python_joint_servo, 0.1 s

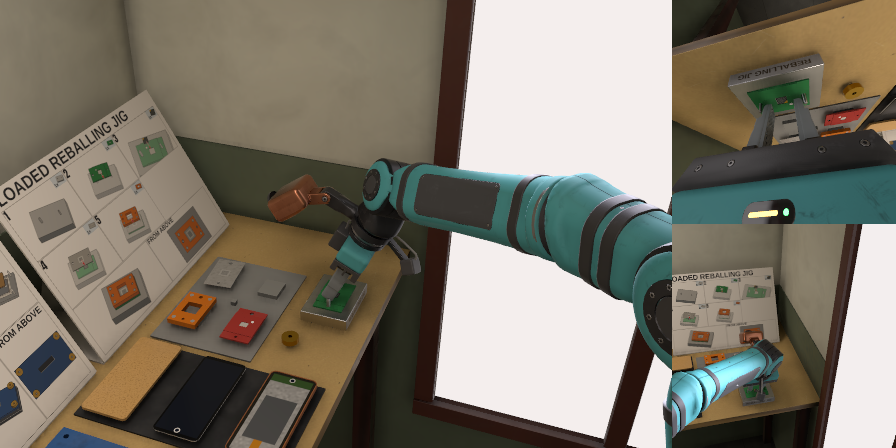R joints 31 13 99 23 51 -55, 759 -340 45, 43 10 -90, -22 98 1, 28. Camera 227 512 800, 45 -72 -53, -85 -53 1
arm.servo_j([0.541, 0.221, 1.729, 0.402, 0.893, -0.964])
arm.gripper.move(0.028)

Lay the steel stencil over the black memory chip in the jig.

arm.servo_j([0.539, 0.217, 1.723, 0.395, 0.897, -0.953])
